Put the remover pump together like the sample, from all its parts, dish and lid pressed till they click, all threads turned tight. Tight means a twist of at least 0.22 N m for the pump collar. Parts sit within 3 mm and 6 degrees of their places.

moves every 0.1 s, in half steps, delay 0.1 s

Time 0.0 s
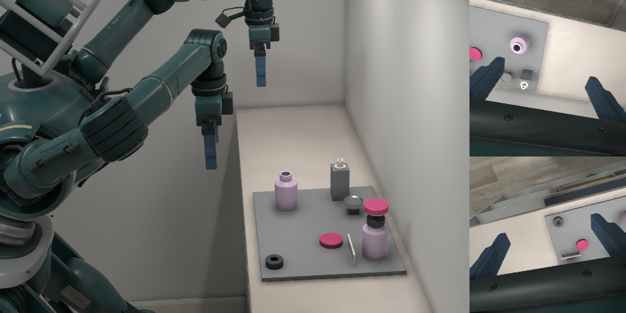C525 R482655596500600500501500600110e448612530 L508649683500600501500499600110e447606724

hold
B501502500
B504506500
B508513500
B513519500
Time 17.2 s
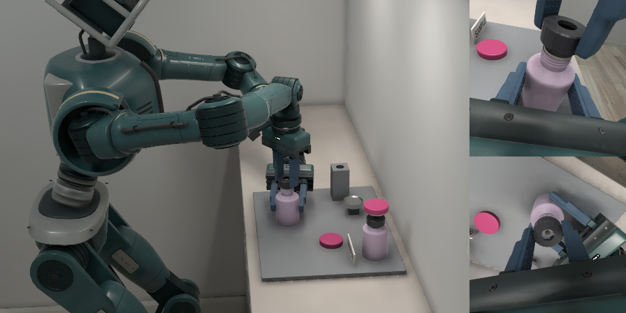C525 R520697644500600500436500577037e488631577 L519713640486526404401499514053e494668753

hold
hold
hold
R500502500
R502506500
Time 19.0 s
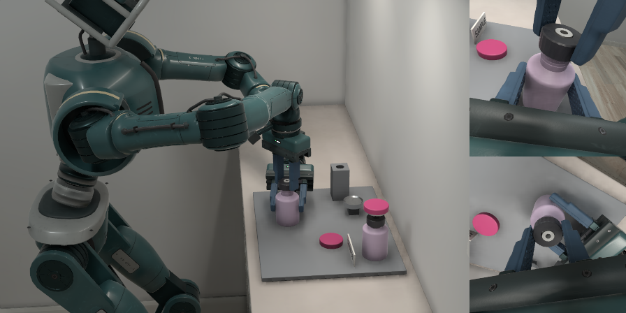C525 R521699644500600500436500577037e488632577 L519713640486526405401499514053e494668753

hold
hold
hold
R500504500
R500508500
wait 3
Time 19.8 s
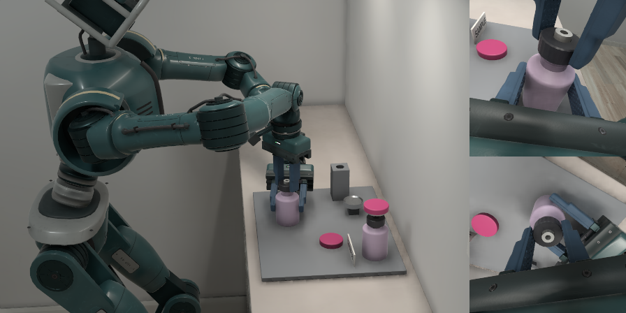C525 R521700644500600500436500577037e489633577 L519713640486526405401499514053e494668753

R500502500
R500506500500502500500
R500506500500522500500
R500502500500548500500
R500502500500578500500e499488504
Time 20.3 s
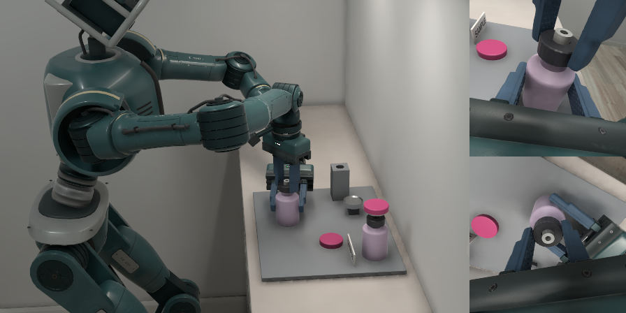C525 R521701644500600500441500580037e489633577 L519713640486526405401499514053e494668753

R500502500500598500500
R500502500500608500500
R500502500500610500500e497482507
R500502500500612500500
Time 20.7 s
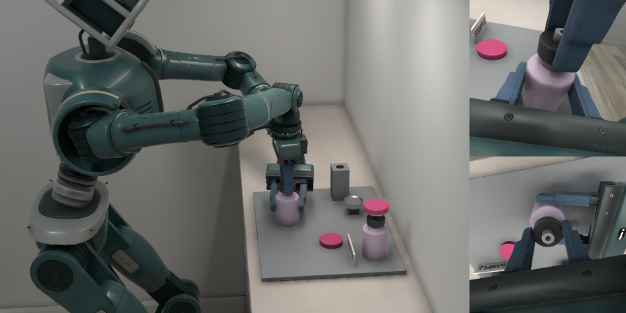C525 R521701644500600500501500600037e488631578 L519713640486526405401499514053e494668753

R500502498500612500500
R500502498500610500500
R500502498500610500500e497484507
R500502498500612500500
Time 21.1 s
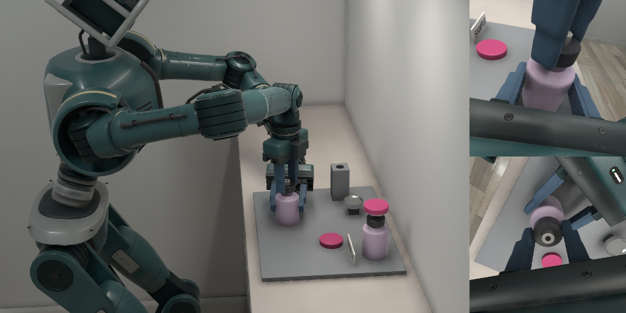C525 R521701644500600500572499570037e488628579 L519713640486527405401499514053e494667753

R500502498500612502500
R500502498500612502500e498482509
R500502498498612500500
R500502498498612500500
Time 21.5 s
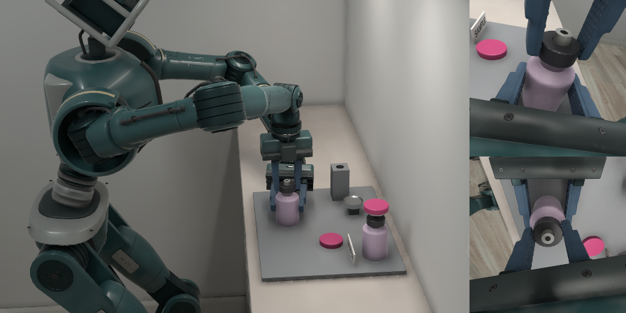C525 R521701644500600501600500498037e487624580 L519713640486527405401499514053e494667753

R500502498500610500500e496482511
R500502498500612500500
R500502498500612500500e495476514
R500502498500610500500
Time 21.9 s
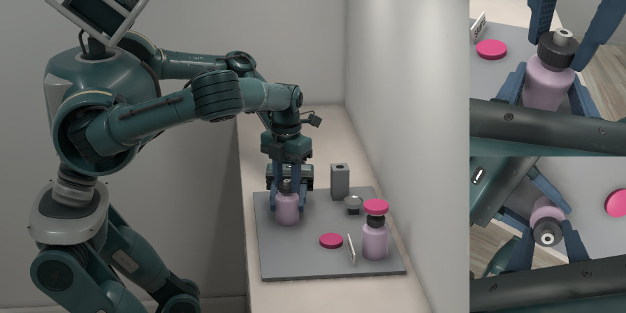C525 R521701644501600500568500427037e487620582 L519713640486527405401499514053e494667753

R500502498500610500500
R500502498500612500500
R500502498500612500500e499496504
R500502498500612500500
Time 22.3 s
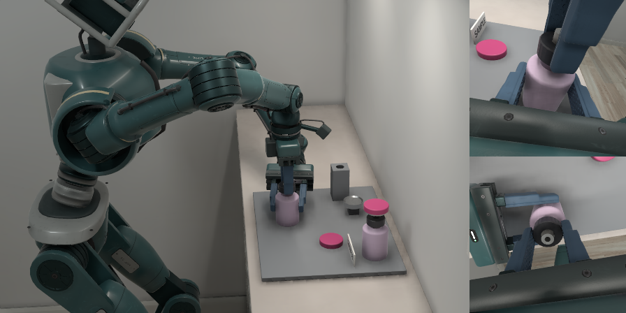C525 R521701644500600500496500400037e486616585 L519713640486527405401499514053e494667753

R500502498500612500500e499502496
R500502498500610500500
R500502500500610500500e501506496
R500502500500612500500
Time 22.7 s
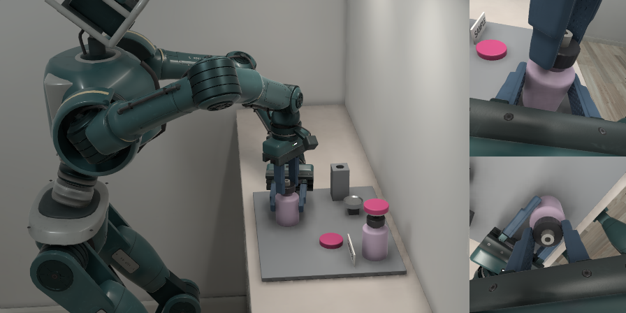C525 R521701644500600500426500433037e485615585 L519713640486527405401499514053e494667753

R500502498500608500500
R500502498500590500500
R500502498500566500510
R500502500500538500500
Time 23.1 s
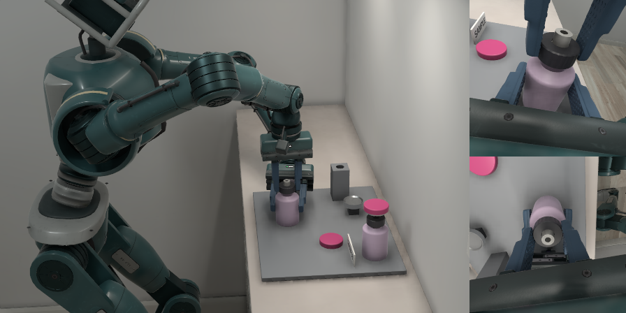C525 R521701644500600500400500500037e485614587 L519713640486527405401499514053e494667753

R500500502500516500500
R500500502500498500500
R500500500500484500500
R500500500500466500500
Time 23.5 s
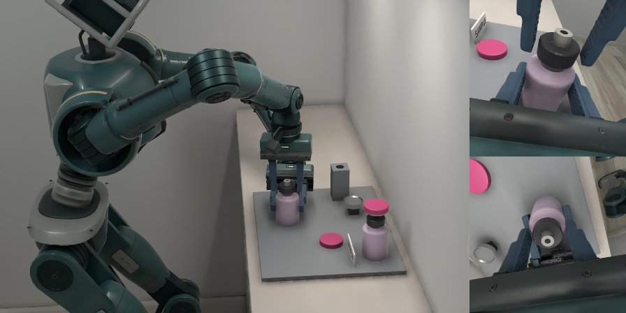C525 R521701644500600500401500517047e485613587 L519713640486526404401499514053e494668753

R500500500500446500500
R500500500500422500500
R500500500500404500500
R500500500500394500500
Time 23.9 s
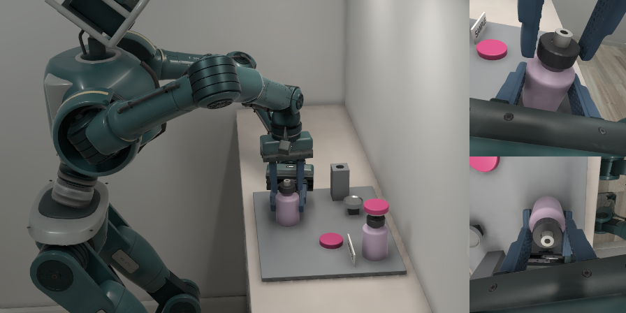C525 R521701644500600500402500479047e485616585 L519713640486526404401499514053e494668753

R500500500500390500500
R500500502500388498500e504516489
R500500500500390500500
R500500500500392500500
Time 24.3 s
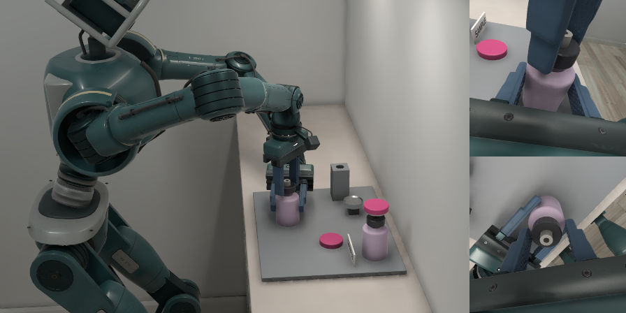C525 R521701644500600500445500417047e487620583 L519713640486526405401499514053e494668753

R502502500500392500500
R500500502500390500500
R500500500500390500500e503514493
R500500500500390500500
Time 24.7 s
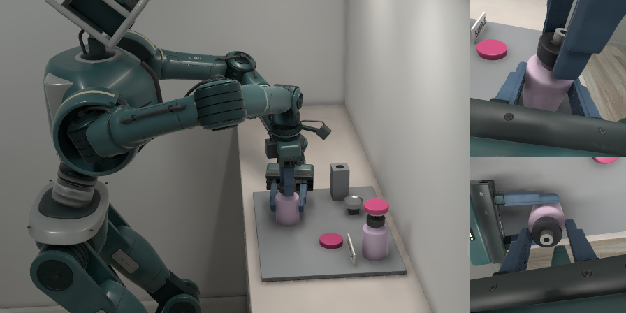C525 R521702644500600500520500402047e488625580 L519713640486526405401499514053e494668753

R500500500500390500500
R500500500500390500500
R500500500500390500500e501512494
R500500500500392500500
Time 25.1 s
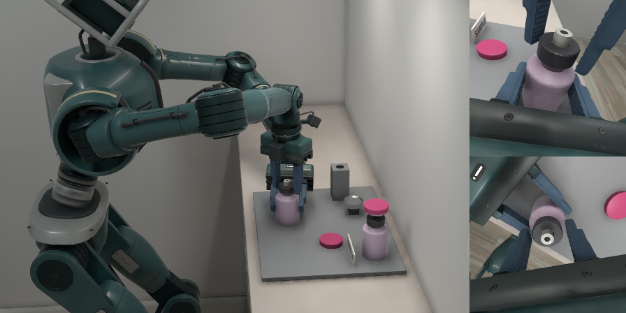C525 R521701644500600500584500445047e488628579 L519713640486526405401499514053e494668753

R500500502500396500500
R500500500500416500500
R500500500500442500460
R500500500500468500460
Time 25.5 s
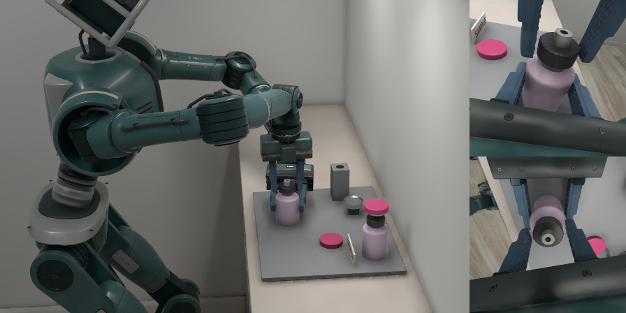C525 R521701644500600500599500513047e489631578 L519713640486526405401499514053e494668753

R500502500500488502460
R500500500500498502490
R498502500500500500490
R498502500500500500490
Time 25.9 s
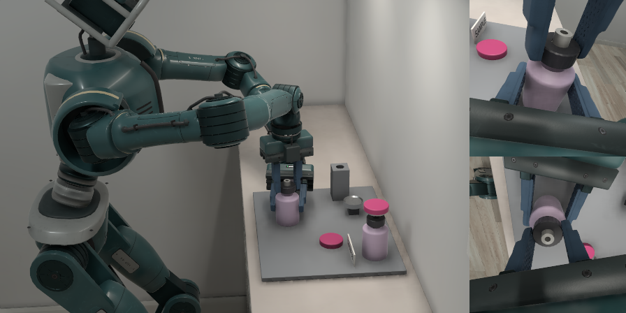C525 R521701644500600500596500527037e489631578 L519713640486526405401498514053e494668753

hold
hold
hold
R500502500500524500500
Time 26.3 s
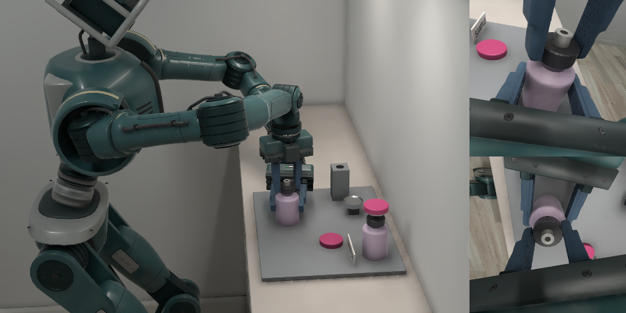C525 R521701644500600500596500527037e489631578 L519713640486526404401499514053e494668753

R500502500500550500500e499488504
R500502500500578500500
R500502500500598500500
R500502498500608502500
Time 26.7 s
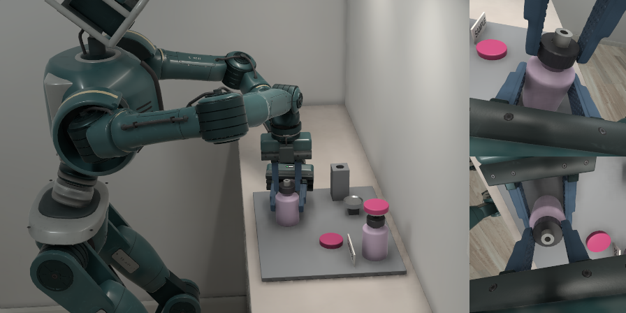C525 R521701644501600500599499486037e488630578 L519713640486526404401499514053e494668753

R500502498500610502500e497482507
R500502500500612500500
R500502500500612500500
R500502500500612500500
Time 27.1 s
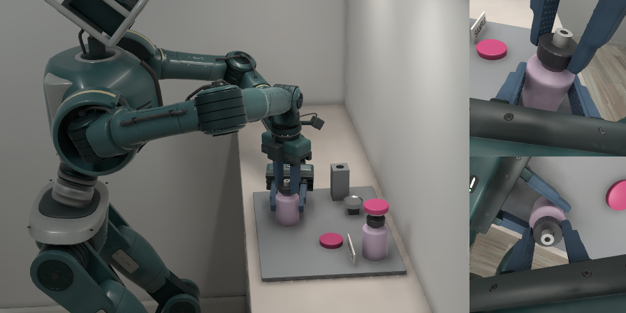C525 R521701644500600500560500420037e488626580 L519713640486526405401499514053e494667753

R500502498500610500500
R500502498500610500500e496480509
R500502498500610500500
R500502498500610500500
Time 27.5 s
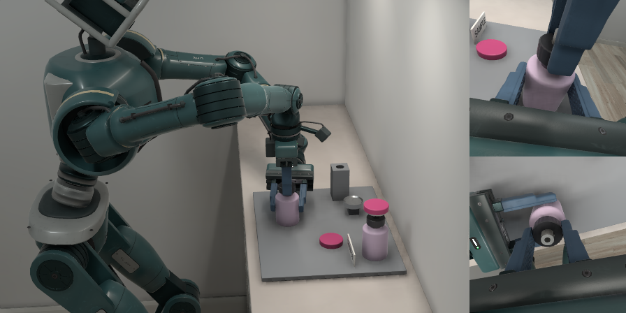C525 R521702644500600500486500401037e487623581 L519713640486527405401499514053e494667753

R500502498500612500500e494478512
R500502498500610500500
R500502498500612500500
R500502498500610500500
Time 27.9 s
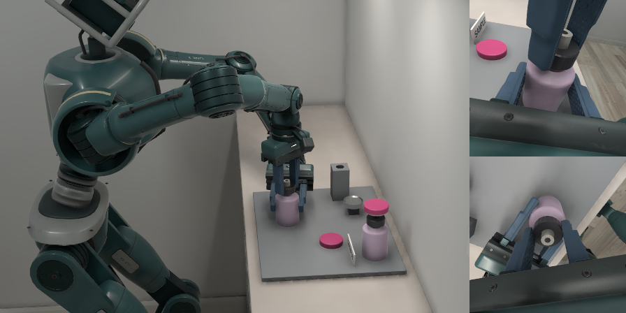C525 R521702644500600500419500441037e486619583 L519713640486527405401499514053e494667753

R501502498500606500500
R501502498500590500500e494476518
R501502498500568500510
R500502498500540500500
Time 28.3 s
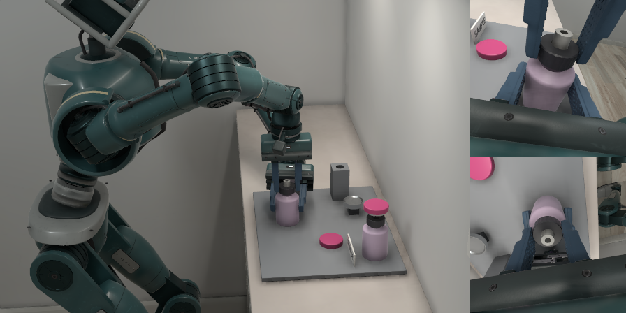C525 R521702644500600501400500506037e485615586 L519713640486527405401499514053e494667753

hold
R500498500500496498500
R500498500500484498500
R500500502500466500500
